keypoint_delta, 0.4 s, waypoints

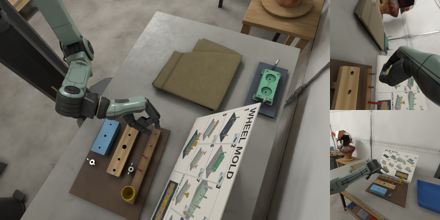R -109 631 215, 48 74 -48, 82 -16 55, 5, tips 19 38 149, 21 74 150, 8 52 90, -14 48 80. Base. Camera 714, -9 91 40, 99 10 0

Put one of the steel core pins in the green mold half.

R499540498504499502496500497t500501499i500500500m500500500r501500500 B500500500
